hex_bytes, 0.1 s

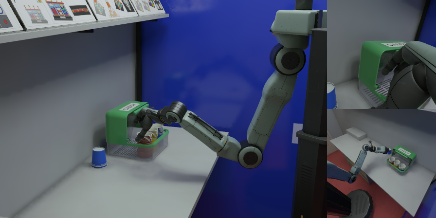R -115 575 1770, -56 80 21, -21 -38 90, 53, tips 19 7 149, 19 105 150, 8 53 90, -13 48 80. Base. Camera 742, 0 26 97, 100 -1 0

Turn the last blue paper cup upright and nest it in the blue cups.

87D7DE9208369078ED897800800800800800800800800800800800800800800800
